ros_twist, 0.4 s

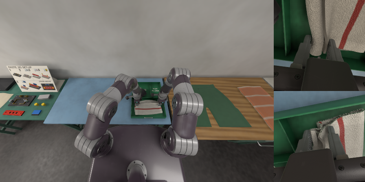R 433 -225 46, 0 0 -100, -100 0 0, 34. L 434 -1 47, 0 0 -100, -100 0 0, 34. Base. Head 0 56. Camera 17 -2 875, 56 0 -83, 0 -100 0

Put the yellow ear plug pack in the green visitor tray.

right_twist: {linear: {x: -0.003, y: 0.002, z: 0.154}, angular: {x: 0.00, y: 0.00, z: 0.00}}
right_gripper: {position: 0.034}
left_twist: {linear: {x: -0.003, y: 0.002, z: 0.153}, angular: {x: 0.00, y: 0.00, z: 0.00}}
left_gripper: {position: 0.034}
cmd_vel: {linear: {x: 0.000, y: 0.000}, angular: {z: 0.000}}
head: {pan: 0.00, tilt: 0.00}
